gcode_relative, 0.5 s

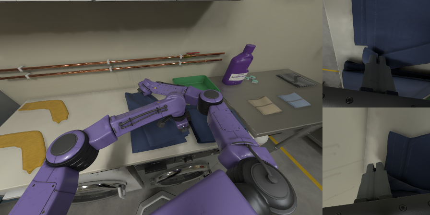R 783 -193 47, 78 0 -62, -61 -17 -77, 3. L 351 -275 58, -8 -32 -95, 96 -26 1, 3. Base. Head -26 46. Camera 123 -36 534, 63 -30 -72, -43 -90 0

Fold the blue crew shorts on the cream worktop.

T1 G91 G1 X0.7 Y11.8 Z25.1 A-0.1 B-0.3 C0.0 S1.7
T2 G91 G1 X18.7 Y54.5 Z58.2 A2.4 B-0.5 C-0.6 S0.0
